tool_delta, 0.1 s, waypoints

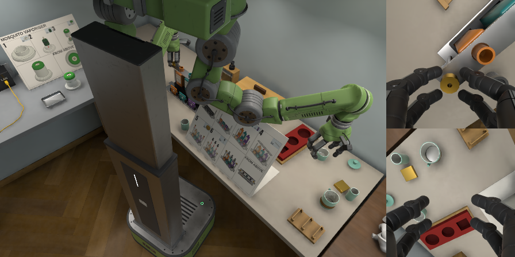R 463 802 599, 0 100 0, -99 0 -10, 56, tips 18 -36 146, 18 36 147, -18 36 147, -18 -36 146. L -108 886 1263, 0 100 0, -7 0 -100, 22, tips 18 19 146, 18 -19 147, -18 -19 147, -18 19 147. Base. Camera 1039, -1 75 66, 100 1 0

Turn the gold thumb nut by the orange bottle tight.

R500500500500500500499t500500500i500500500m500500500r500499500 L500501500500500468501t500501500i500500500m500500500r500500500 B500500500
